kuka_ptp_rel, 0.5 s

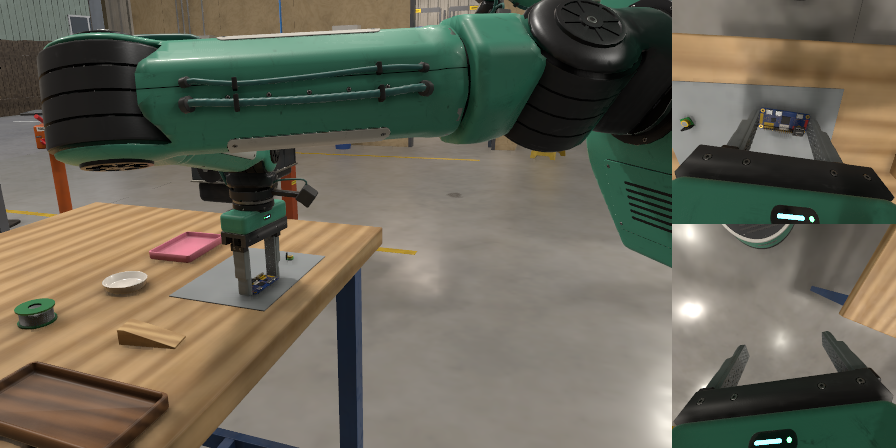R joints 105 8 -89 77 -77 96 -108, 605 51 270, 0 0 -100, 4 100 0, 100. L joints -49 89 33 114 83 -75 73, 421 523 17, -1 -1 -100, -76 65 0, 64. Torso joints 623. Camera -399 568 354, 94 -20 -29, -21 -98 -2

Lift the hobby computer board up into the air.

R: PTP_REL {A1 -5.06, A2 -4.94, A3 -1.22, A4 -4.72, A5 3.46, A6 -5.62, A7 32.59}
R: GRIP(90.0)
L: PTP_REL {A1 -2.46, A2 17.53, A3 0.70, A4 -3.39, A5 10.20, A6 6.52, A7 10.99}
L: GRIP(53.9)
